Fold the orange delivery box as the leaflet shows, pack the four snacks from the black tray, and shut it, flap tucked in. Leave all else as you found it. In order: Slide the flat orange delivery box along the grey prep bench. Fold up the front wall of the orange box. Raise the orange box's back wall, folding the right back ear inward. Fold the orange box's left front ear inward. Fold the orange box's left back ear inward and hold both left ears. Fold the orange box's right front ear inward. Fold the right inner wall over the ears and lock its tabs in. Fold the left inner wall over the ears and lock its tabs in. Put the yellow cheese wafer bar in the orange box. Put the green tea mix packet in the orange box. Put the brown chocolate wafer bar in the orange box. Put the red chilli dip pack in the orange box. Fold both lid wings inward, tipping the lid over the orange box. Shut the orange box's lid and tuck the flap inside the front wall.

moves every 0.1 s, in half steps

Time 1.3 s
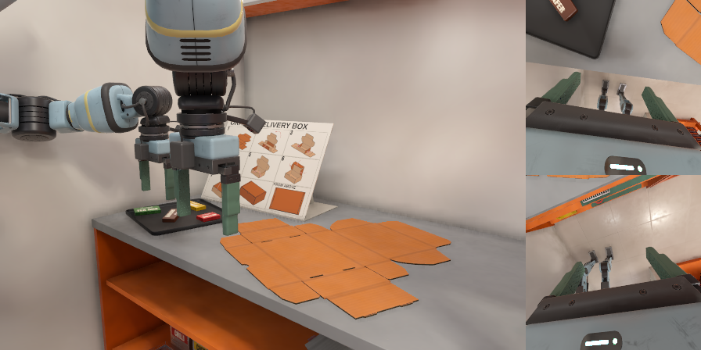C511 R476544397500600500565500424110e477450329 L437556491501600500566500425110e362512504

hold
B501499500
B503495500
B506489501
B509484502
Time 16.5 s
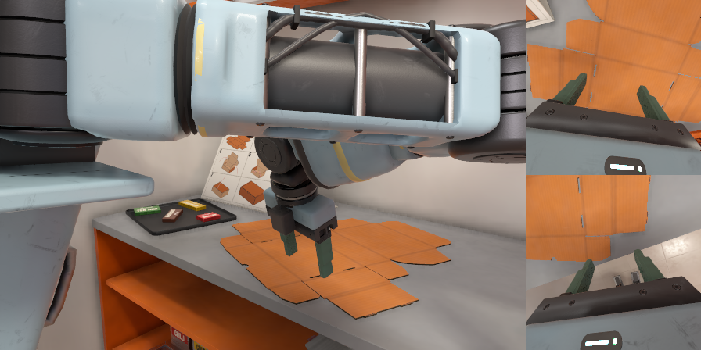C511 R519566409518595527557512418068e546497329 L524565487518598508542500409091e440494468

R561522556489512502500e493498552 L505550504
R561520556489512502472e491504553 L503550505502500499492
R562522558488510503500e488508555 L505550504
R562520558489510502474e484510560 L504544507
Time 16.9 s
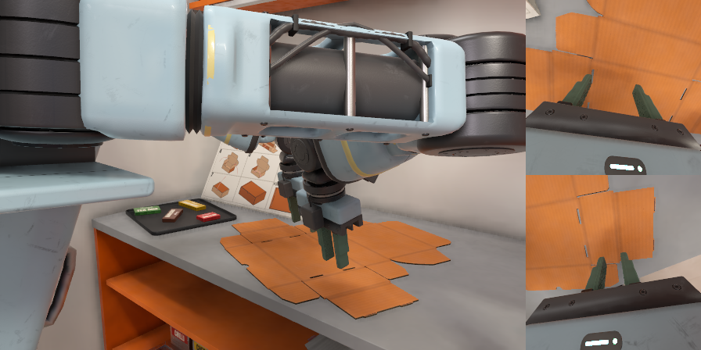C511 R533571422517597516549506413026e544498342 L525576488518598509542500409073e443502464

R561522556489512502500e479512561 L504536502
R558526551489512502488e476516563 L501528502
R543540539494508502500e477524550 L501518502
R524558523e481534533 L500518500
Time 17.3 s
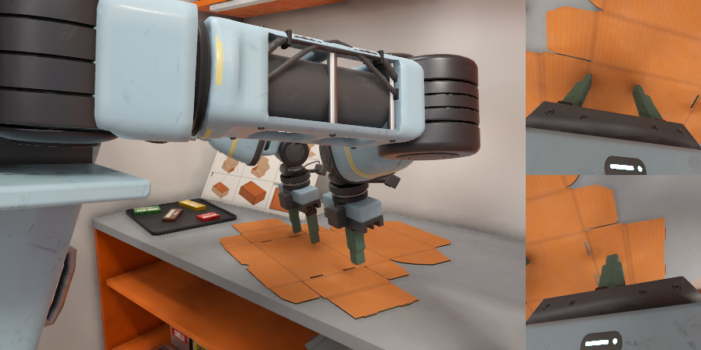C511 R545578432515599508542500409000e539502355 L525582489519598509542500409073e445507460

R511554510e486530519 L501516497
R504538502 L499514498
R500522500500500500500 L498512501
hold
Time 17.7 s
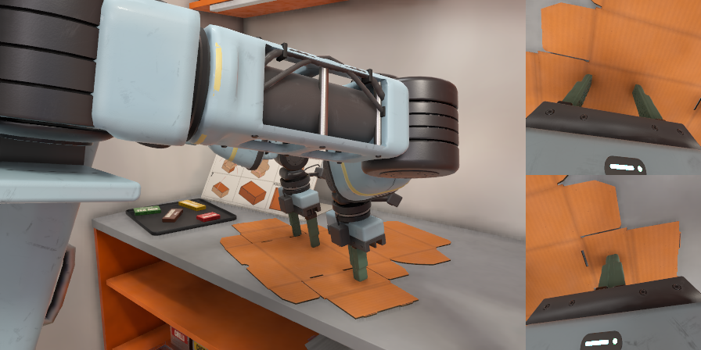C511 R546586433516598508542500409000e536506357 L525584489519598509542500409073e446509457

hold
R492512491500496500500 L486512490498494504500
R487514482500492500500 L470514479497490507500
R480516475498490501500 L456516468495490508500
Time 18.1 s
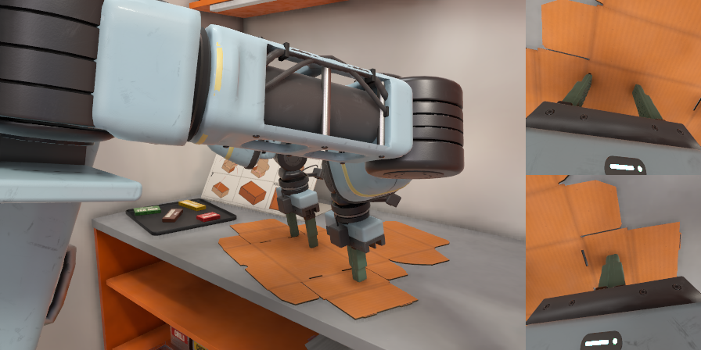C511 R545586433516598509544501410000e537506356 L523584487517598509545500411073e443506462

R474516469497486502500 L448516462495488510500
R471518466496484500500 L442516456491484513500e471472540
R470516464496484500500 L438516454491482513500
R473518468497486502500 L444516460493484511500
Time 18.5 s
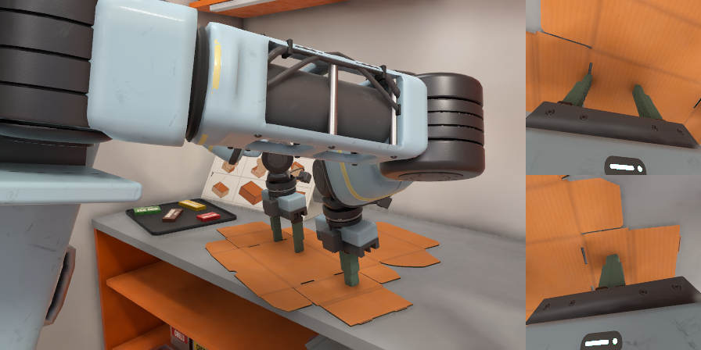C511 R540586427516598511554500416000e540506350 L513584479511599508555500416073e436499472

R483518477497492502500 L465516475494492509500
L484516489
hold
hold
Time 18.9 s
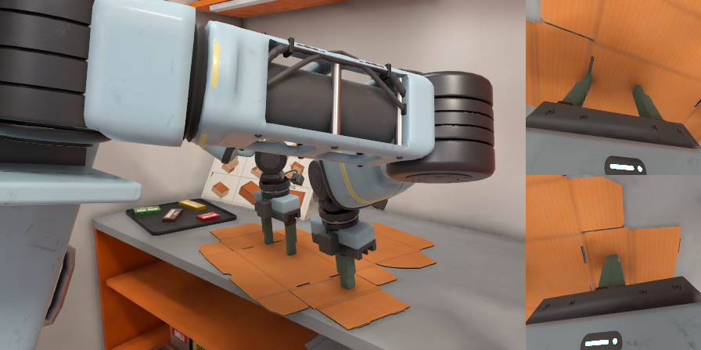C511 R538586426515598511557501418000e540506349 L509584476508599506558500418073e435498474

R491480489e506480494 L496494498
R480448487501500502500e512464485 L503476498499504503500
R456446490511500498500 L522472505500510500500
R423478483514502496500 L533486507500514500500
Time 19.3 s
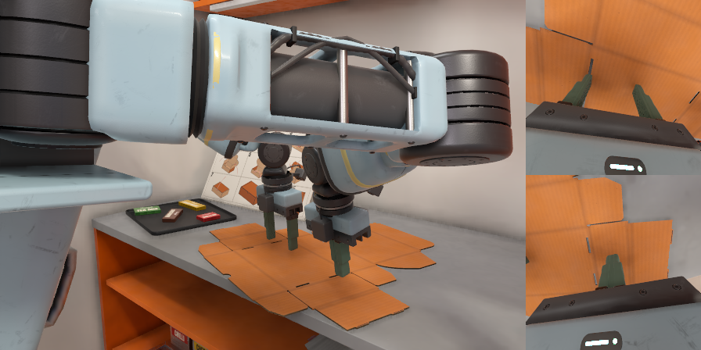C511 R533578424515598514557503418000e542501345 L511580476508600505554500416073e436497473

R410500481516502495500 L528506506500512500500
R407502483517502497500 L519516504500508500500
R407500480518502498500 L508520502
R407500480518502498500e494518509 L501518502
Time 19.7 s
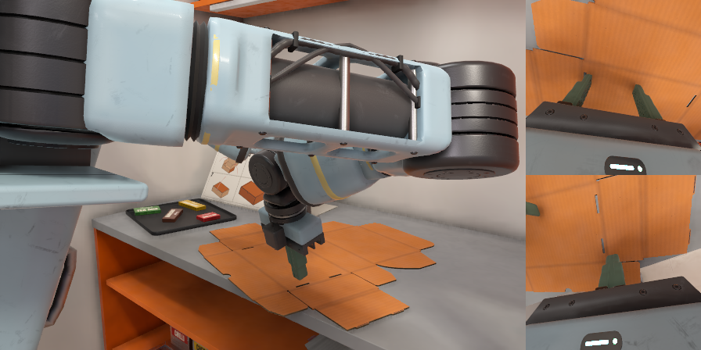C511 R513577420519595526555512418000e542504344 L515583477507600505549500413073e439501469

R408500482518504495500e488522519 L500518500
R415500485517504497500e486528523 L500518500
R446502489511502498500
R483504496
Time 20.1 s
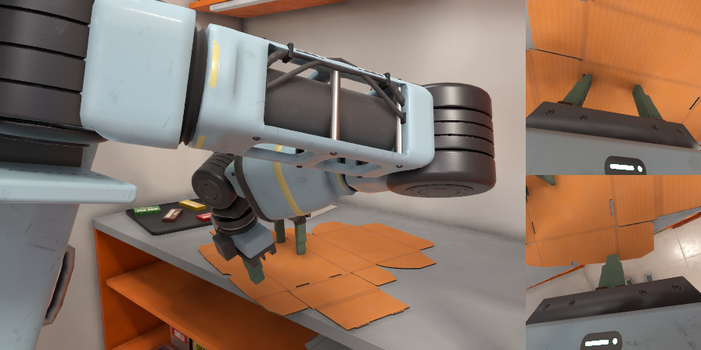C511 R496577416522591536554519418000e540509348 L515584477508600505549500413073e440502468

hold
hold
hold
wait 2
R504502502
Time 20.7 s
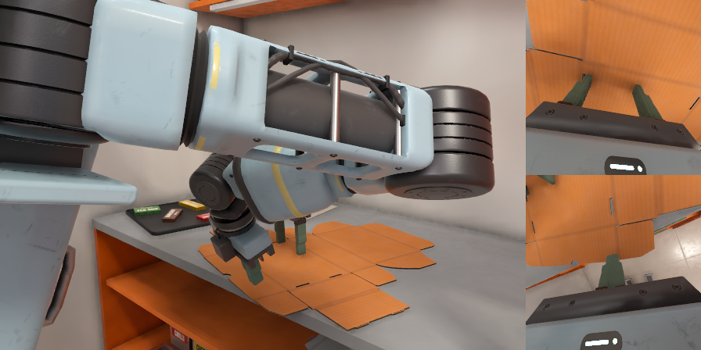C511 R496577417522591536554519418000e540509348 L515584477507600505549500413073e440502468

hold
hold
hold
R468510520503498501500 L489514502500500500500
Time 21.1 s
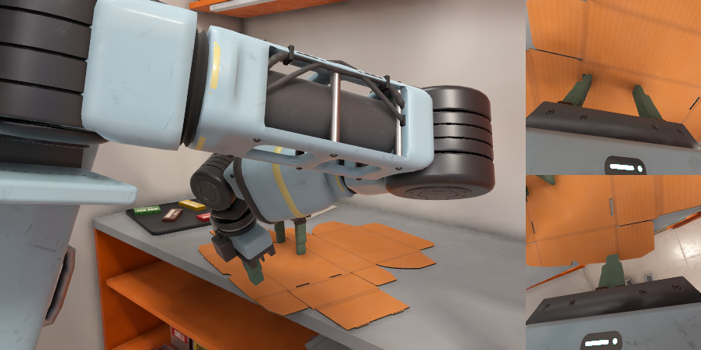C511 R496577417523590536554520418000e540509348 L515584477508600505549500413073e440502468

R437520539504496500500 L476514503
R422524549506496498500e457534574 L464514504
R424522548509498499500e454530569 L460514504
R425522545509498499500e450532563 L462514503498500501497
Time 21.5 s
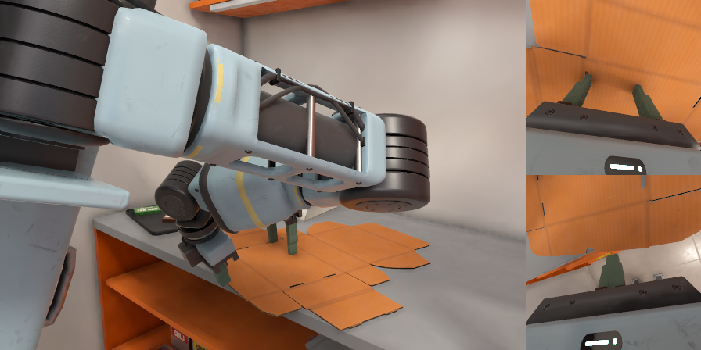C511 R479582427522588541556523420000e531516362 L510584478508600505549500413073e435500473

R432520543506496498500e450530555 L464514504
R458512527e469518534 L475514502
R485504510
R498500501501500502500
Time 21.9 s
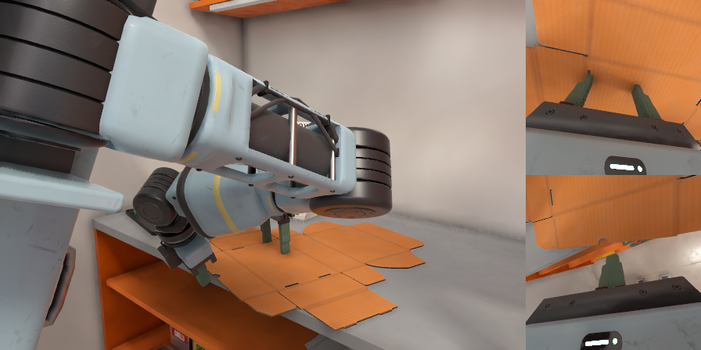C511 R472585432522587543557524422000e524520370 L507584478508600505548500413071e432498476

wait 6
R498500501
hold
hold
hold
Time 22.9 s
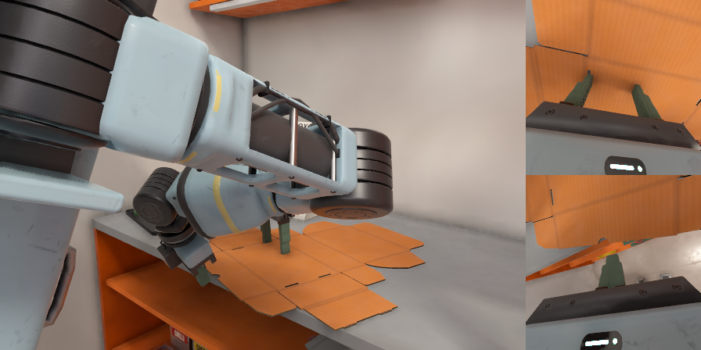C511 R472585432521587544557525422000e524521369 L507584478508600505548500413071e432498476

R508516502 L494516502
R515530502502498499500 L494520502
R518536503 L494522502
R519532504 L494524502
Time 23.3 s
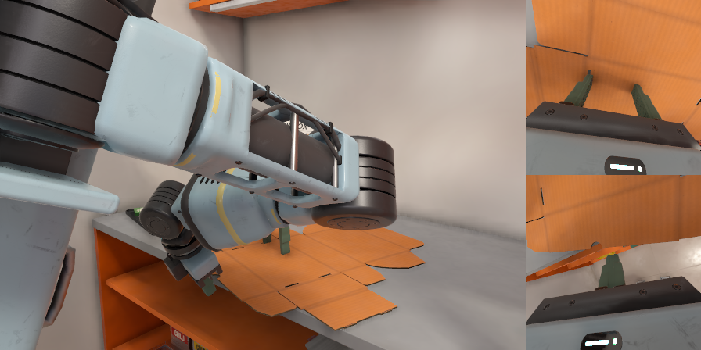C511 R474591432522587544558525422000e525523367 L507584478508600505548500413071e432498476

R524518511e504496495 Le502506496
R528500515
R524468516
R520444513
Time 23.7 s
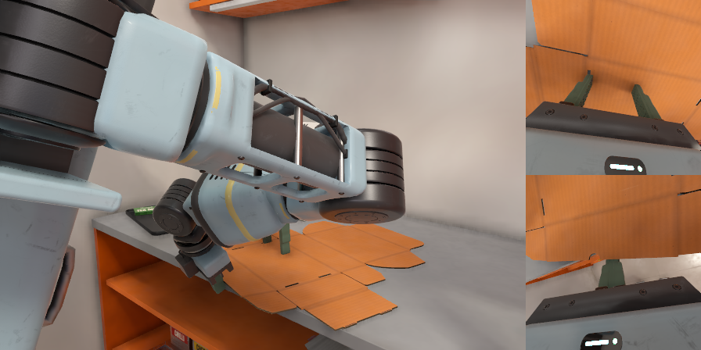C511 R479588434521587544558525422000e526521366 L507584478508600505549500413070e433498475

R532434520e519454500
R545438526e521450499
R557450530501500497500
R566466529
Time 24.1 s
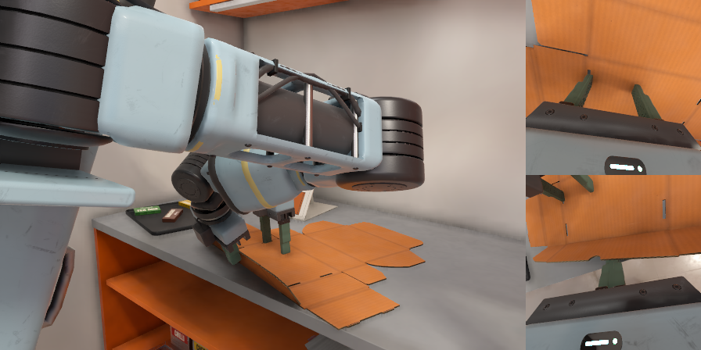C511 R488576438521587544558525423000e531512365 L507584478508600505549500413071e433498476

R571484533
R570500536e510486486
R560514535e504494495
R544520522
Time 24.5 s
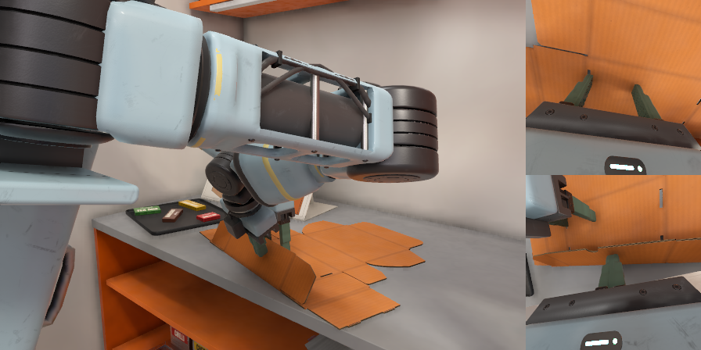C511 R500576445521587545558525423000e533508362 L507584478508600505549500413071e433498476

R509500477 L493524500500502500500
R478476436 L493524500502502499500
R464470414498502501500e521486466 L493524500501502497500
R470472415495502503510e519482467 L493524500501502497500
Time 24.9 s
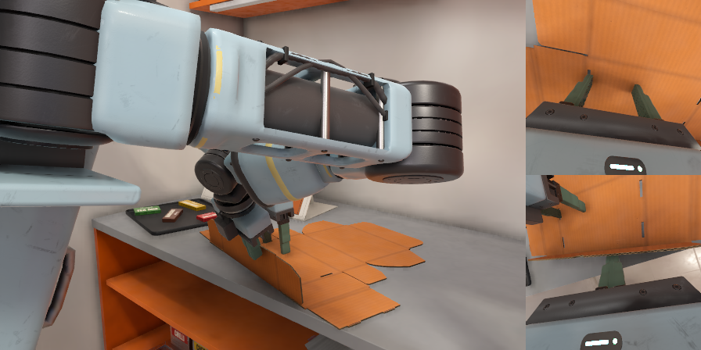C511 R495572431521587544558525422000e537507356 L507584478511599506549500413071e432497476

R507462444487504506508 L493524500502502499500
R547452473479506508518 L493524500502502499500
R580468499476506510500 L493526500501502497500
R595494516477504512524 L493526500501502497500
